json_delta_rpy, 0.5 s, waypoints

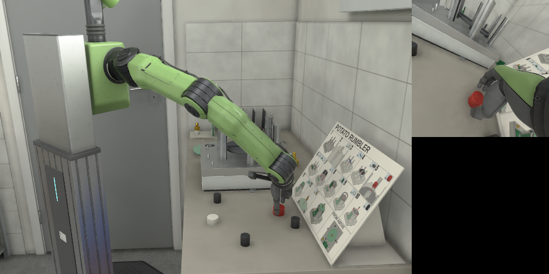R 256 -628 793, 11 6 -99, 91 40 12, 52, tips 15 13 124, 24 80 125, 6 80 125, -10 40 66. Base. Camera -694 -1184 1360, 71 64 -30, 67 -74 -2

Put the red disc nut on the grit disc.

{"arm": {"position": {"x": 0.0, "y": -0.6, "z": -10.3}, "rotation": {"roll": -0.1, "pitch": 0.0, "yaw": -3.5}, "grip": 0.45, "thumb": {"thumb_x": 0.0, "thumb_y": 5.0, "thumb_z": 0.0}, "index": {"index_x": 0.0, "index_y": -5.0, "index_z": 0.0}, "middle": {"middle_x": 0.0, "middle_y": -4.0, "middle_z": 0.0}, "ring": {"ring_x": 0.0, "ring_y": 0.0, "ring_z": 0.1}}, "base": {"forward": 0.0, "left": 0.0, "turn_left": -0.1}}
